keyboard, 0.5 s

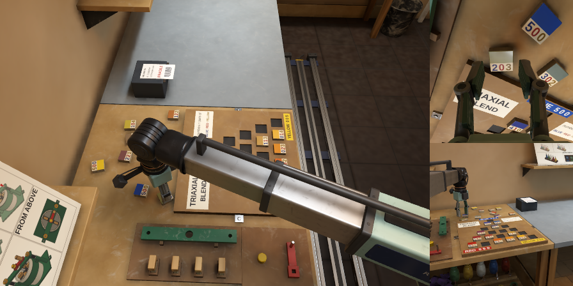R -142 791 438, 0 100 0, -50 0 86, 45. Base. Camera 842, 0 80 60, 100 0 0

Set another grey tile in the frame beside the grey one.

> f30
